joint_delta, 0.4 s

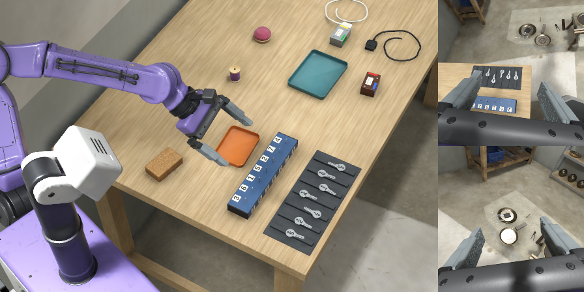R joints 10 18 -100 133 -14 130 -95, 259 -655 1062, 68 -52 -52, -39 -86 34, 94. L joints 165 37 32 119 -10 -32 134, 486 65 1152, 38 -63 -68, -92 -26 -29, 94. Torso joints 734. Base. Camera -157 -676 2365, 39 48 -78, 74 -67 -4

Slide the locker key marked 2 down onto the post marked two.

R500500497502498500502500 L501503498501499500499500 B500500501
